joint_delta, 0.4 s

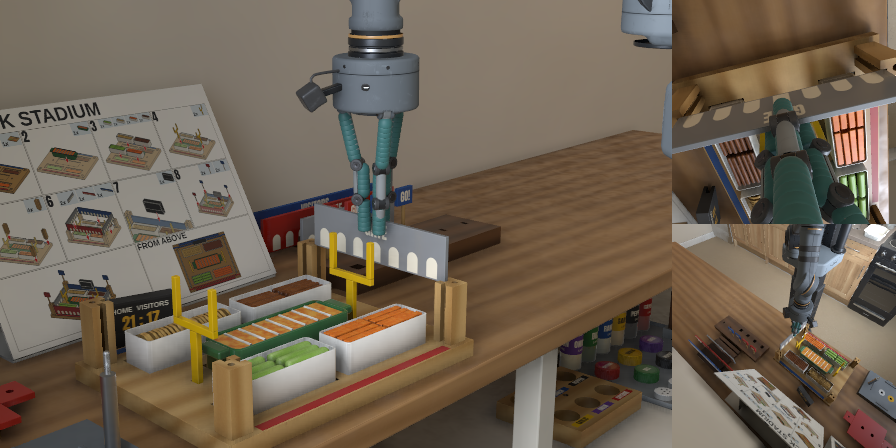R joints -23 -20 38 118 -8 28 97, 446 285 140, 0 -1 -100, -87 -50 0, 11. Torso joints 911. Base. Camera -335 1132 456, 68 -68 -27, -71 -71 0

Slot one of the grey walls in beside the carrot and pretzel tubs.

R500500514502505481506497
